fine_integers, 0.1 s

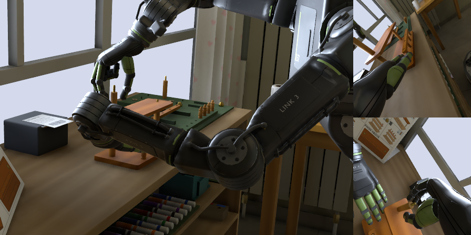R 519 -65 168, 0 -2 -100, 98 20 -1, 26, tips 15 26 125, 24 67 125, 6 66 125, -10 41 61, -21 40 55. L 489 60 11, -3 -16 -99, 19 97 -16, 30, tips 56 -104 74, 27 -144 97, 4 -154 102, -18 -145 97, -40 -123 85. Base. Camera 372 1247 469, 0 -97 -26, -100 -1 6
51941,-6528,16752,19856,24241,-241,2625,1472,2559,12459,2412,6722,12541,580,6644,12466,-976,4090,6079,-2141,3963,5542,48873,5961,1060,-3015,-31064,2493,2994,5554,-10392,7441,2669,-14391,9652,414,-15380,10201,-1751,-14491,9708,-3996,-12319,8479,0,0,0

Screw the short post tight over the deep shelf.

52119,-6613,16842,15495,27309,-69,2544,1496,2586,12487,2413,6703,12542,581,6617,12467,-975,3881,6348,-2141,3863,5942,48868,5965,1080,-3015,-31063,2492,2987,5566,-10376,7502,2669,-14343,9672,415,-15377,10205,-1725,-14517,9669,-4005,-12359,8397,0,11,1
